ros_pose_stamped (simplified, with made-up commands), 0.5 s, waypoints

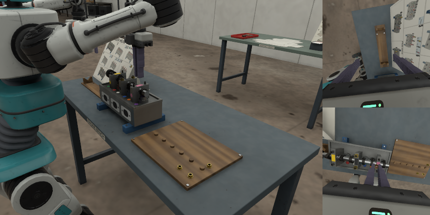R 426 -147 207, 0 -1 -100, -12 -99 1, 12. L 443 324 215, 0 0 -100, 99 -15 0, 128. Base. Camera -178 -865 504, 65 63 -43, 70 -71 1
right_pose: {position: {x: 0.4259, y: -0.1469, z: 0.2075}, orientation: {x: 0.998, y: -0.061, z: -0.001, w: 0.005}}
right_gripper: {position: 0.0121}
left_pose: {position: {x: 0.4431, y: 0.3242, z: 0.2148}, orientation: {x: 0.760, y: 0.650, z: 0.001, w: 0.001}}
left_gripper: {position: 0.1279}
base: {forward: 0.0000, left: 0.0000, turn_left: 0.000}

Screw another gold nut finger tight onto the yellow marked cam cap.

right_pose: {position: {x: 0.4241, y: -0.0244, z: 0.2075}, orientation: {x: 0.961, y: 0.277, z: 0.001, w: 0.002}}
right_gripper: {position: 0.0005}
left_pose: {position: {x: 0.4428, y: 0.3245, z: 0.2145}, orientation: {x: 0.760, y: 0.650, z: 0.000, w: 0.001}}
